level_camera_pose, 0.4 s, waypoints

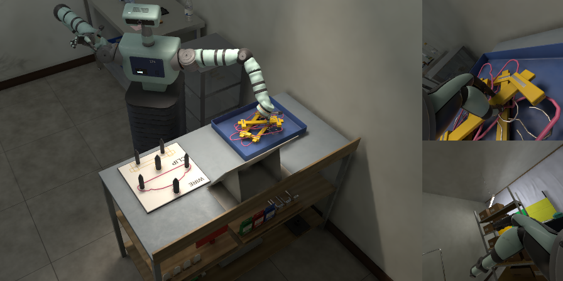R -552 938 1567, 48 6 -88, -74 -51 -44, 81, tips 13 -10 103, 18 89 104, 3 90 105. L 350 1467 1682, 19 98 -4, 4 -4 -100, 8, tips 13 -25 104, 13 -54 105, 5 -37 59. Base. Camera 2349, 1 69 72, 100 -2 0
R362734642548506412426449456081t500500500i500500500m500500500 L587867670519598496504496400008t500500500i500500500m500500500 B500500500

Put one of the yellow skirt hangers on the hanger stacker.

L587856671518598496504496400000t503470486i506530484m500500495
